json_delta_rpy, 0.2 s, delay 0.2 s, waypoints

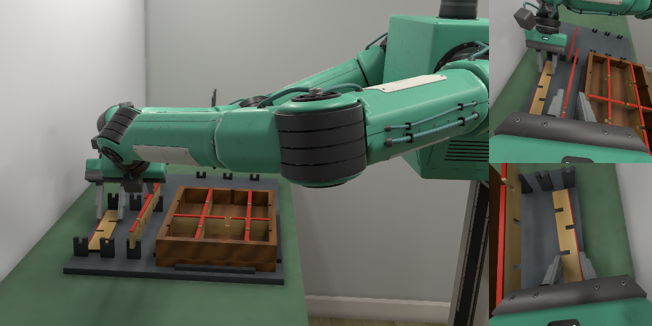R 758 -2 31, -2 47 -88, 100 5 1, 35. L 666 119 141, 3 -73 -68, -100 -4 0, 28. Base. Camera 476 1137 510, -1 -96 -29, -100 0 4

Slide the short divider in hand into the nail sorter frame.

{"right": {"position": {"x": 0.0, "y": 0.0, "z": 10.0}, "rotation": {"roll": -0.1, "pitch": 0.2, "yaw": 0.0}, "grip": 0.24}, "left": {"position": {"x": -0.5, "y": 0.0, "z": -1.0}, "rotation": {"roll": -0.1, "pitch": 0.3, "yaw": -0.4}}, "base": {"forward": -0.1, "left": -0.4, "turn_left": 0.0}}
